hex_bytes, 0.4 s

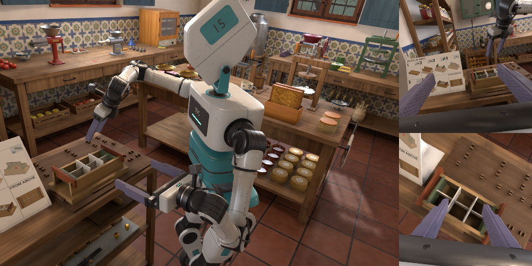R -387 599 1062, -45 89 9, 19 0 98, 70. L -128 504 680, -82 9 57, 57 2 82, 128. Base. Camera 853, 5 46 89, 99 -10 0

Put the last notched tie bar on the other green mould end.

7089837FE84780A79C741800800800800800800000800800800
